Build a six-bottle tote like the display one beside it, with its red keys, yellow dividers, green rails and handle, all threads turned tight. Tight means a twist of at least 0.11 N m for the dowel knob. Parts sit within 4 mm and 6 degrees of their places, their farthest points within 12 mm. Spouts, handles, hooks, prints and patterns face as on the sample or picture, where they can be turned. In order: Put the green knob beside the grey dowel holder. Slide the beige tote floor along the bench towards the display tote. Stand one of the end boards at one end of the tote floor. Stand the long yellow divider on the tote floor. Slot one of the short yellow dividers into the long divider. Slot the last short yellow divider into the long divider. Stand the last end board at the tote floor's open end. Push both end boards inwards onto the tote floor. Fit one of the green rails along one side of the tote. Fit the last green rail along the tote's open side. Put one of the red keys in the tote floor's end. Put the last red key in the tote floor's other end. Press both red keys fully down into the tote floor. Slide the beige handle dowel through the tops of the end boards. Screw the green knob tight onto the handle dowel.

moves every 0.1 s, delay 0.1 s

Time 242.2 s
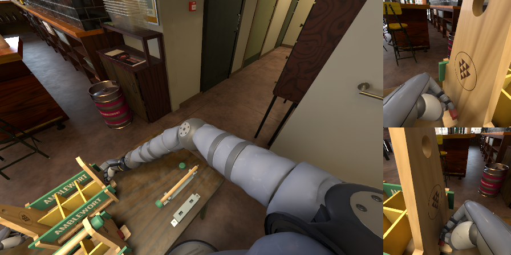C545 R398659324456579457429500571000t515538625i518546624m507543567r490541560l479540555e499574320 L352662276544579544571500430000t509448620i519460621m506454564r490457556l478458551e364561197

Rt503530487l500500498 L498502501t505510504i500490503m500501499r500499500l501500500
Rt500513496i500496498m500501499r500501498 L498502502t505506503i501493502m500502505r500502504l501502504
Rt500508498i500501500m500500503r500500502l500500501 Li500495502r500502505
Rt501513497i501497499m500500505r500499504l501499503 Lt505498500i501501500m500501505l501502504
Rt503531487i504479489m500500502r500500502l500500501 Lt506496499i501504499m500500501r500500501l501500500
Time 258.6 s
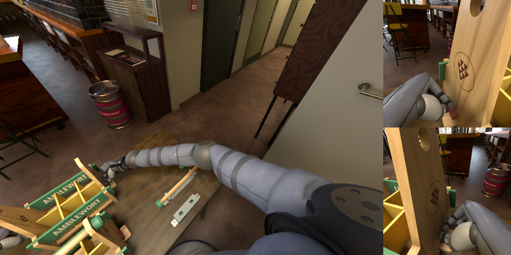C545 R399660323458579455426500568000t516539624i516556626m507543574r490540566l479539559e510595316 L351662276544579544571500430000t507454622i518457623m506456574r490460566l479461559e364560196

R501511497t498497501
R500513496t497496501
R500515496t496495501
R500517495t495494501
R500518495t494494501
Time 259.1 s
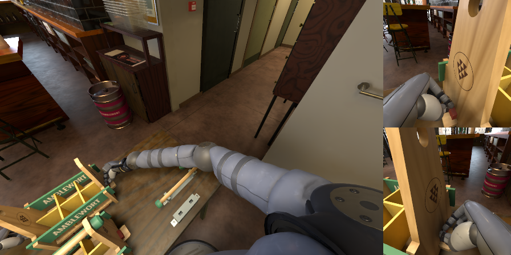C545 R398661323457578455426499568000t518538624i517555625m507544574r490540566l479539559e510596315 L351662276543579544571500430000t507453622i518456623m506456574r490460566l479461559e363561197

hold
R501517495t497502500i499501501
Rt498507498i500497499m500500498r500500498l500500498
Rt499511496i501493497m500500497r500500497
Rt499511497m500500497l501500497
Rt498507498i500497499m500500497r500500497l501501497
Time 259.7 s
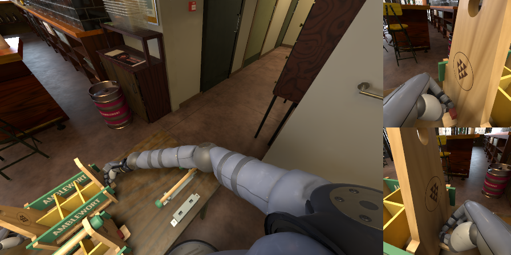C545 R399662323457578455426499568000t518539623i517551623m507544573r490540564l479539558e510596315 L351662276543579544571500430000t507453622i518456623m506456574r490460566l479461559e363561197

R499514497t498510497i501494498m500500497r500500497
R499506498t498511496i501493497m500500497l500500498
R501497501500501498500t498510497i501493498m500500497r500500497l500500498e506502502
R503491508t499508497i501494498m500500497l500500498
R505488514t498496501i499505502m500500503r500500502l500500502
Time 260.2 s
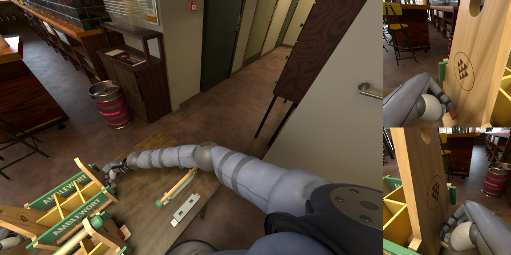C545 R400661322459579454426500568000t517541623i517551624m507544568r490540560l479539554e512596316 L352662276544579544571500430000t507454622i518457623m506456574r490460566l479461559e364560196

R505493511
R502498505
Rt499498501m500500502r500500502l500500502
Ri500501500m500500502r500500502
Rl500500502
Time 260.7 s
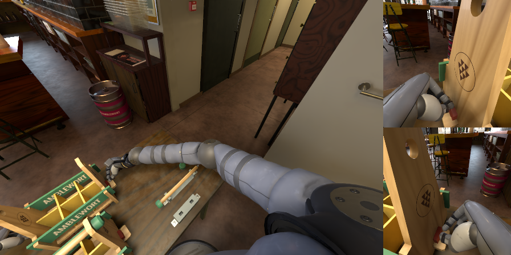C545 R402658326458579455427500568000t515537624i516556626m507544571r490540562l479539556e514595317 L351662276544579544571500430000t507455622i518457623m506456574r490460566l479461559e364561196

Rm499500502r500500502l500500502
Rr500500502
R500501501
Rm500500501
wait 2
L501505502
L501507502
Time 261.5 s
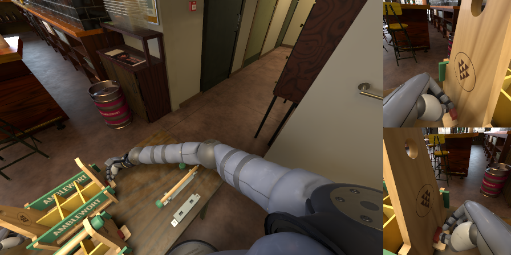C545 R402658326458579455427500568000t515537625i516557625m506544574r490540566l478539559e514595317 L351662276544579544571500430000t507454622i518457623m506456574r490460566l479461559e364561196

L502509502
L502512502
L502513502
L503514501
hold
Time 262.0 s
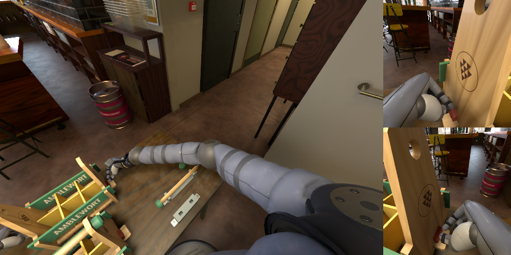C545 R401658327458579455427500568000t515537625i516557625m506544574r490540566l478539559e513596318 L350662277543578545571501430000t506456623i519459622m506456574r490460566l479461559e363562198

L504513500
L503504500
L502495498
L496488491499499500500
L492484486500497500500
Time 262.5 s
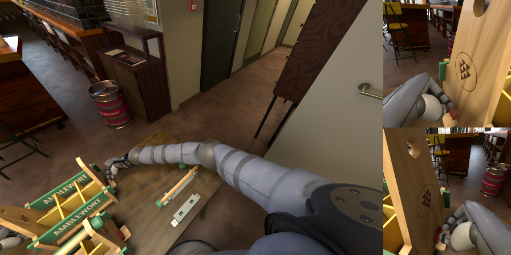C546 R402658326458579455427501568000t515537625i516557625m506544574r490540566l478539559e514595317 L352661275544579543571499430000t507455622i518456623m506456574r490460566l479461559e365560196

L494489488500497500500
L498496495
hold
hold
hold
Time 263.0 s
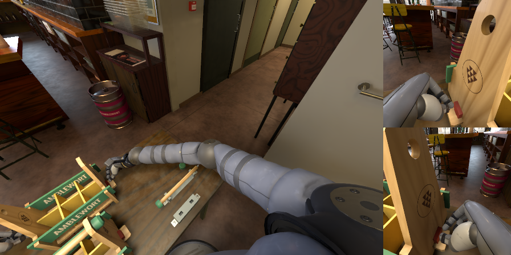C546 R402658326458579455427500568000t515537625i516557625m506544574r490540566l478539559e514595317 L349658272542579545573499432000t507455622i518456623m506456574r490460566l479461559e365557191

hold
Lt507504502
Li500493503
hold
Lt506504502
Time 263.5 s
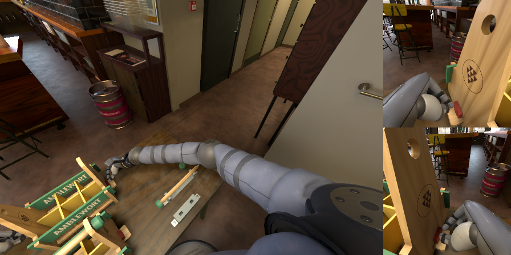C546 R402658326458579455427500568000t515537625i516557625m506544574r490540566l478539559e514595317 L349658272542579545573499432000t508455623i518456623m506456574r490460566l479461559e365557191

R501499500 Lt506500500i501497501m500500498r500500499l500500499
R504495503 Lm500500497r500500497l500500498
R507490508 Lt505501500m500500497l500500497
R509488509 Li500496502m500500497r500500497
R508489508 Lm500500497r500499498l500499498
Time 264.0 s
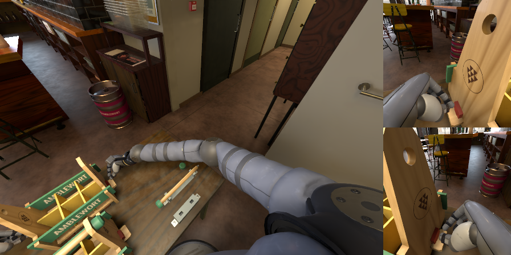C546 R403656329458579455427500568000t515537625i516557625m506544574r490540566l478539559e516595319 L349658272542579545573499432000t509454622i519456623m506456571r490460563l479461557e365557191

Li501496502r500499498
Lt504504501i501494502
Lt503504501m500500501r500500501l501500501
R500500500 Lm500500502r500500502
Lt503502501i501495502
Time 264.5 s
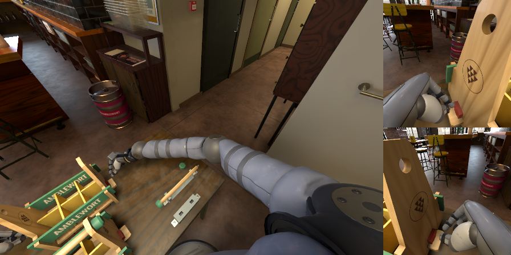C546 R405654330458579455427500568000t515537625i516557625m506544574r490540566l478539559e519593321 L349658272542579545573499432000t509455621i520457623m506456569r490459562l479460556e365557191

hold
R501499500 Lm500500499r500500499
Li501495502l500500499
hold
hold
hold
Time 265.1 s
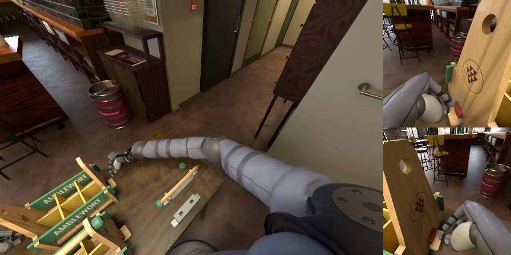C546 R405653330458579455427500568000t515537625i516557625m506544574r490540566l478539559e519593321 L349658272542579545573499432000t509455621i521454624m506456570r490459562l479460556e365557191

Ri500501500
Rt500493501i500510502m500500506
Rt500477503i500526503m499507526
Rt500461500i503536501m498533545 Lt502502500
Rt500459497i506535498m499556543
Rt500471496i506525496m501551524
Ri505513497m502534506 Lm500500499r500500499
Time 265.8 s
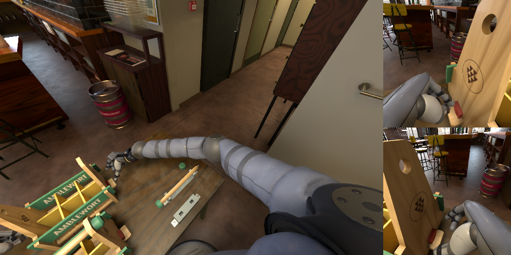C546 R405653330458579455427500568065t515502626i519592627m504571620r490540566l478539559e519593321 L349658272542579545573499432000t509455621i521454624m506456570r490459562l479460556e365557191

Rm502514500 Ll500500499
Lm500500499
R503500501501499500500t500505502i501494501m500493500 L499498499t502500501i500499500
R513501504503495499500t500514502i500488501m500489500 L496493495
R524502507506491499500t500516501i500487500m500490499 L493489492
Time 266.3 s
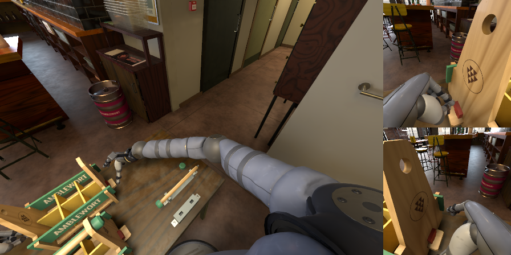C546 R405653330459579455426500568096t515488623i524604625m506604626r490540566l478539559e519593321 L349657272542579545573499432000t510456621i521452625m506456569r490459561l479460555e365557191

R533503509508488499500t500511500i500490499m500489499 L492488491
R538504511509485498500i500489500m500489500 L495490493
R540505511509484498500i500494500m500488500 L497494496
R540506511510484498500t500501498i500494500m500495500e529499507
R540506511510484498500t500508499i500496500m500496500e529499506 Li500501500
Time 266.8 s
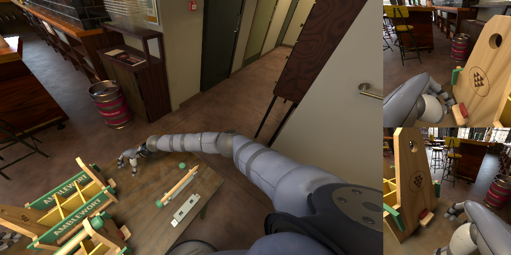C546 R423655335471586459413494549066t515504625i524585625m506585625r490540566l478539559e532593326 L346653268542579545573499432000t510455622i521451625m506456569r490459561l479460555e366554187

R540506511510484498500t500507500i500496500m500497499e527500504
R541506510510484498500t500501500i500499500m500499500e526501502
R541506510510484498500t500501500i500499500m500499500e525500501
R540507510510484498500t501516498i500492499m500493499r500500499l500500499e524500500
R540508510510484498500t500504500i500499500m500499500r500500501l500500501e523499500
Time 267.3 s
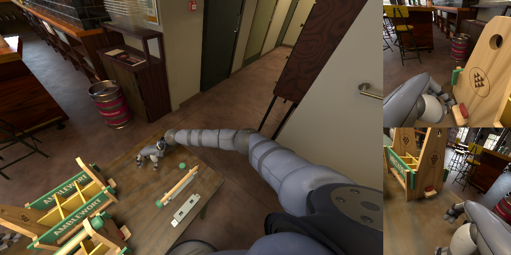C546 R445659342484594470403490520057t515509624i524581625m506581625r490540566l478539559e548593328 L346653268542579545573499432000t510456622i521452625m506456569r490459561l479460555e367554187

R540507509510483498500i500502500e523498500
R541508509510484497500m500504501e522497500 Li499501500
R541508509510484497500e522497499
R540507508509484498500e522496498
R539507508509485498500 Li500499500
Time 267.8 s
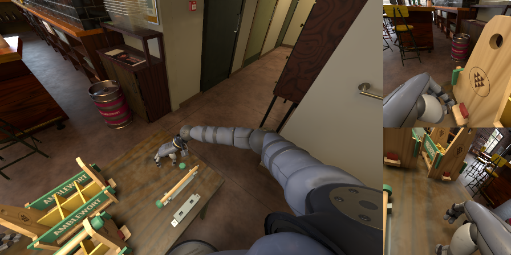C546 R467663347495599486401493489052t515513624i524581625m506581625r490540566l478539560e560592328 L346653268542579545573499432000t510456622i521453625m506456569r490459561l479460555e367554187

R536507508509486498500
R528506506507489498500
R520504503505492498500 Ll500500501
R510502501
hold
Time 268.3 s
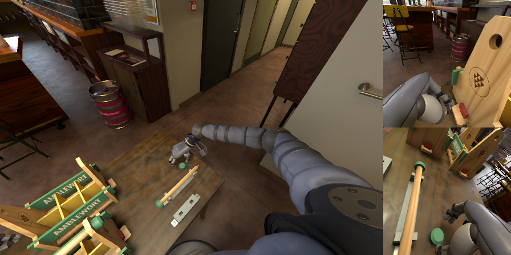C546 R484667351500600500406500466053t515513624i524581625m506581625r490540566l478539560e569590326 L346653268542579545573499432000t510457622i520454624m506456569r490459561l479460555e366554187

R500500500
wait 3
L501499500
hold
L501499500
Lt502500500i501497501
hold
hold
Lt502499500i501498501l501500500
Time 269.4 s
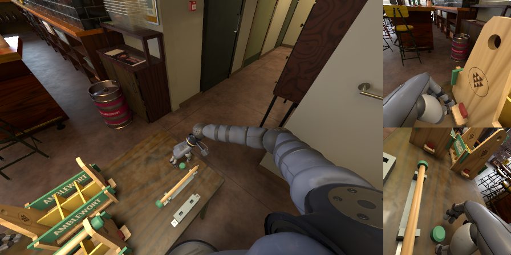C546 R485667351500600500406500466053t515513624i524581625m506581625r490540566l478539560e570590326 L346652268542579545573499432000t510457622i521453624m506456569r490459561l478460556e367554186

Li500498501l501500499
hold
hold
R500507499
R501513499 Li500501500
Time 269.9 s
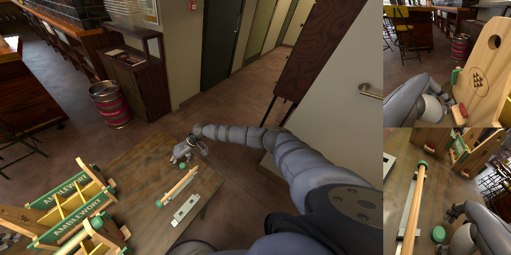C546 R485667351500600500406500466053t515513624i524581625m506581625r490540566l478539560e570590326 L346652268542579545573499432000t510456622i521451625m506456569r490459561l479460555e367554186

R501516499
R500513500
R500508499
Li500499500
R500500500
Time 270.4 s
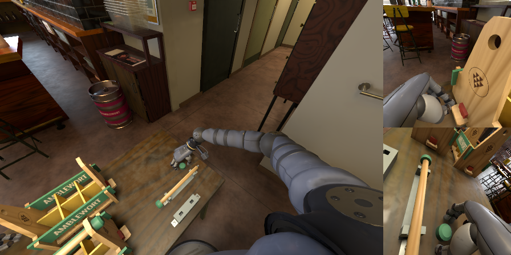C546 R485673351500600500406500466053t515513624i524581625m506581625r490540566l478539560e568593325 L346652268542579545573499432000t510456622i521452625m506456569r490459561l479460555e367554186

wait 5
R499500500
hold
hold
hold
hold
Rt500506500i500495500m500495500
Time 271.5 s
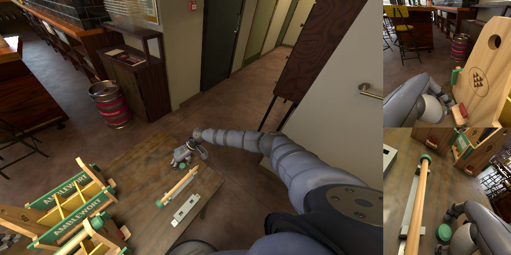C546 R485673351500600500406500466053t515513624i524581625m506581625r490540566l478539560e568594325 L346652268542579545573499432000t510457622i521454624m506456569r490459561l479460555e367554186

hold
Rt500506500i500495500m500495500
Rt500504500i500495500m500495500
Rt500504500i500495500m500495500
Rt500504500i500496500m500495500
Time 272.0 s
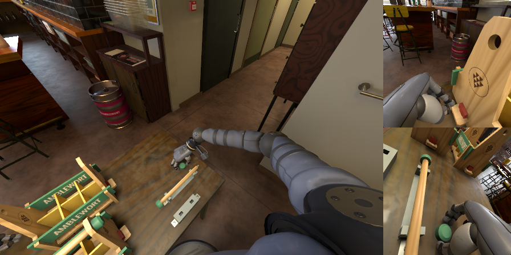C546 R485673351500600500406500466039t515520625i524574625m506574625r490540566l478539560e568594325 L346652268542579545573499432000t510457622i521454624m506456569r490459561l479460555e367554186

Rt500504500i500496500m500495500
Rt500504500i500496500m500495500
Rt500505500i500496500m500495500
Rt500500499i500496500m500499500 Lt501500500
Rt500504499i500499500m500498499
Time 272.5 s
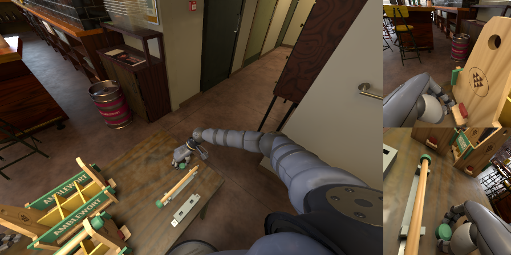C546 R485673351500600500406500466030t515524625i524569625m506568626r490540566l478539560e568594325 L346652268542579545573499432000t510457622i521454624m506456569r490459561l479460555e367554186

Rt501511497i499497499m500495498r500500498l501500498
Rt502518496i499494498m500493497r500500497
Rt502518496i499493498m500492497l501500497 Lt502499500
Rt501517496i499492498r500500497
Rr500500497l501500497
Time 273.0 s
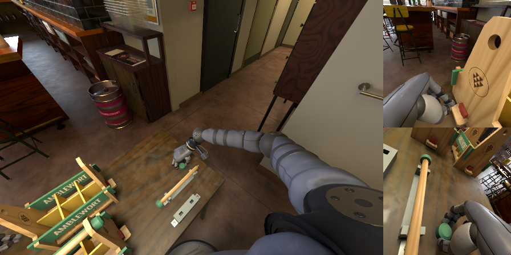C546 R485673351500600500406500466027t516526624i524568625m506567625r491540564l479539557e568594325 L346652268542579545573499432000t510458622i521454624m506456569r490459561l479460555e367554186

hold
Rr499500497l500500498
Rr499500497l500500498
hold
Rr500501497l500501498
Li501496501
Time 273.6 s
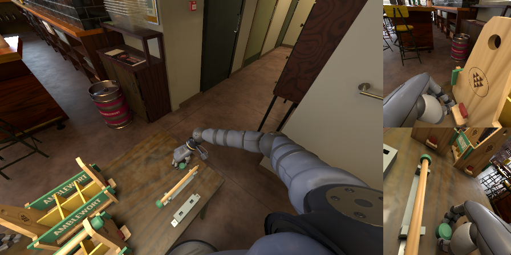C546 R485673351500600500406500466027t516526624i524568625m506567625r490540559l479540553e567594325 L346652268542579545573499432000t510457622i521454624m506456569r490459561l479460555e367554186

Lt500507502i501488504m500501507
Rt500516496r500501499l500501499 Lt498525504i502468505m499496528r500500501l500500501
Lt500537504i506450502m498473550r500500502l500500502
Lt503543500i505449497m499449548l500500503
Rr500501499l500501499 Lt505532497i503466494m499443528r499500502
Lt504522496i500485496m502461508r499500502l500500502
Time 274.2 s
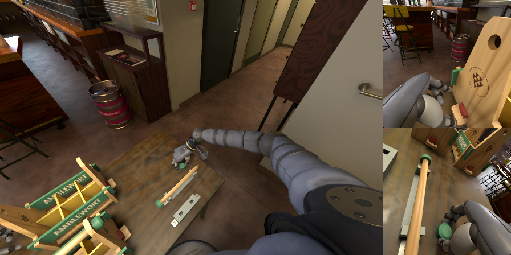C546 R485673351500600500406500466027t515526624i524568625m506567625r490541557l478541552e567594325 L346652268542579545573499432055t510492627i526409628m504434618r491459562l479460557e367554186

Li499494498m502481500r500500502
Lr500500502
Ll500501501
R501496500 L500495499500499501500t501494502i499506502m500505500
R501484500 L501483498498495503500t501486502i499512502m500512500
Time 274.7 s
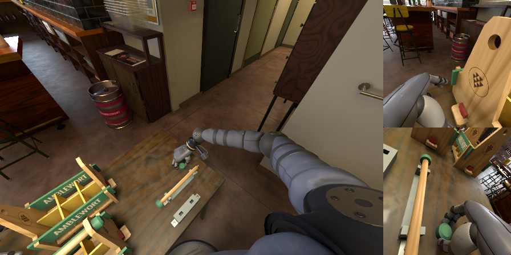C546 R485673351500600500406500466027t515526624i524568625m506567625r490542556l478542551e567594325 L346652268542579545573499432096t514513622i525393624m506394626r490459565l479460559e367554186

R499472501500501501500e509485506 L501471497496491504500t501484501i499512501
R496469501497503501500e505485507 L502463497495490505500t501488500i499510499m500511499
R493472502494505500500e499489507 L504462497494490505500t501491499i499508499m500511499e521500461
R488473503490507500500e495492506 L505461499494488505500t500487500i500511500m500512500e522506465
R483472504487509501500e491493506 L505457499492486506500t500486500i500513500m500512500e519505472
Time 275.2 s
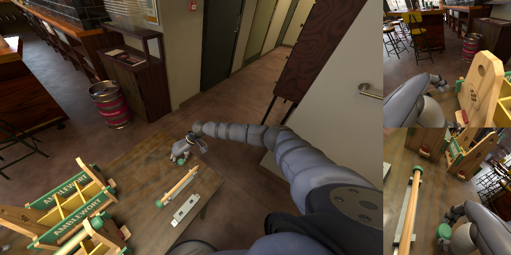C545 R483661352500600496405498470027t515526624i524568625m506567625r490542556l478542551e570588328 L346638267530585544582500443071t515495624i524410625m506410625r490459565l478461560e374550172

R481472505486511502500 L506454500491485506500t500488500i500512500m500512500
R480472505485511503500 L509454500490485506500t500498500i500501500m500502500
R480474505485511503500 L512456502490485506500t501485497i499507499m500508498r500500499l501499498
R480475504485511503500 L514460504489485506500t500498500i500504500m500503500r500500501l501500500
R481477503484511504500 L518465508488485505500t501489498i499508499m500507499r500500499l500500499
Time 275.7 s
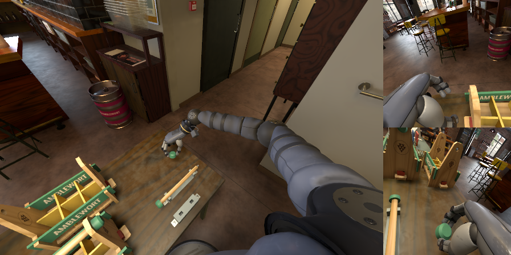C546 R473646353493595471401489490027t515526624i524568625m506567625r490542556l478542551e564585330 L350614266509593535594503467043t515481624i524422625m506423625r490459565l478461559e380552163

R481478504484510504500 L523469511488485504500t500505501i500501500m500500501r500500501l500500501
R482480503485510504500 L532476515487487503500
R483481503485510504500 L542485519487488502500
R484483502484510505500 L548495522487491502500
R485484501484509505500e492502500 L551506524489496502500e480493583
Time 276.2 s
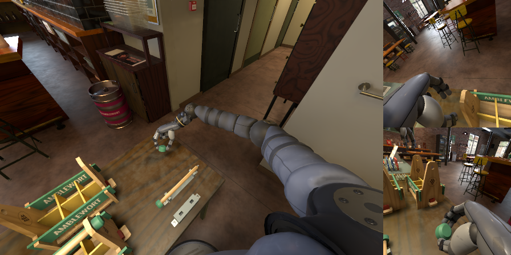C546 R463633353478582447402483513027t515526624i524568625m506567625r490542556l478542551e558586331 L364599272495599515599506492037t515479624i523427625m506427625r490459566l479461560e367551185

R486485500484509505500 L551514525491499500500e489493580
R487486499484509505500 L549519523493501500500e497499576
R488487498484509505500 L548523521494503499500e505508569
R488487497484508505500 L547524520496505499500e509511563
R489489497484508505500 L546525520497506499500e513511559
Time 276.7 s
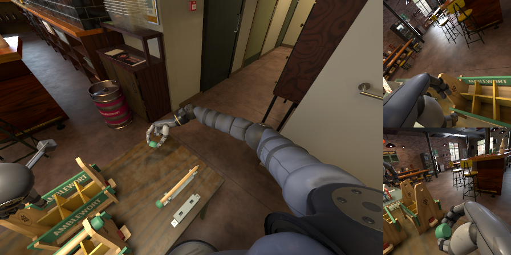C546 R454625353461561431408481535027t515526624i524568625m506567625r490542556l478542551e555589330 L390606283493600500599507493038t515480624i523427625m506427625r490459566l479461560e362551226

R490490497484508505500 L545527520497507499500e519513557
R492491496484508505500 L545527519497507498500e523514553
R492492495484508505500 L545527519498508498500e526517548
R493493495483508505500e503519488 L545527518499509499500e528520543
R494494494483508506500e503521486 L545527518500509499500e530521539
